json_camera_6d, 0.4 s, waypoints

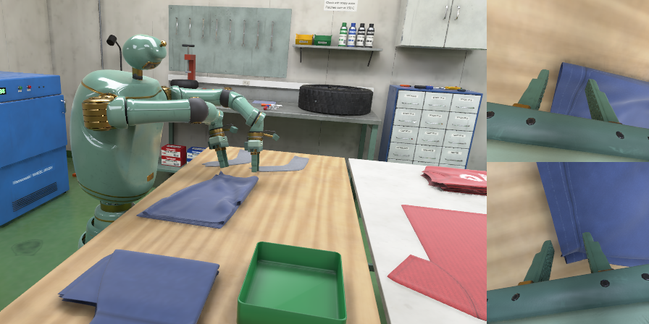R -81 11 1609, 23 97 -1, -25 5 -97, 43. L 51 28 1589, 0 100 9, -18 9 -98, 54. Base. Camera 525, 5 -96 -28
{"right": {"position": [-0.081, 0.011, 1.609], "rotation": [0.942, -0.222, -0.252, -0.248, 0.049, -0.968], "gripper": 0.043}, "left": {"position": [0.051, 0.028, 1.589], "rotation": [0.983, 0.020, -0.182, -0.183, 0.087, -0.979], "gripper": 0.054}, "base": [0.000, 0.000, 0.000]}

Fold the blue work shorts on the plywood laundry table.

{"right": {"position": [-0.085, 0.051, 1.617], "rotation": [0.942, -0.223, -0.249, -0.241, 0.061, -0.968], "gripper": 0.043}, "left": {"position": [0.049, 0.068, 1.593], "rotation": [0.983, 0.019, -0.184, -0.185, 0.099, -0.978], "gripper": 0.054}, "base": [0.000, 0.000, 0.000]}
